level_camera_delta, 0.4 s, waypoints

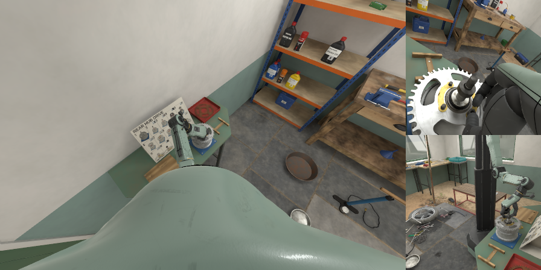R -23 847 520, 0 99 13, 100 0 2, 5, tips 22 39 129, 24 74 131, 8 52 86, -13 48 76. Base. Head -3 58. Camera 992, 0 85 53, 100 0 0

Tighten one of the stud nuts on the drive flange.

R501503500501464500499t500500500i500500500m500501503r500500503 B500500500
